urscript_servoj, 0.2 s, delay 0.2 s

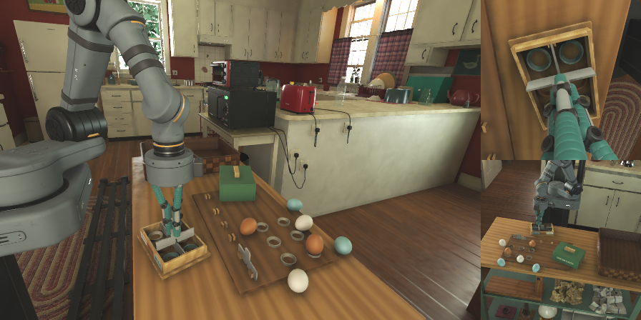R joints -53 100 20 129 -9 36 -11, 345 -82 68, 0 0 -100, -72 -69 0, 7. Torso joints 656. Base. Camera 277 -580 434, 40 85 -35, 91 -42 4
servoj([-0.9235, 1.7523, 0.3507, 2.2510, -0.1625, 0.6303, -0.1847])
rq_move(241)
set_torso([0.656])
set_base([0.000, 0.000, 0.0000])

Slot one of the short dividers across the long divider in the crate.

servoj([-0.9396, 1.7660, 0.4218, 2.2735, -0.1315, 0.5154, -0.1530])
rq_move(255)
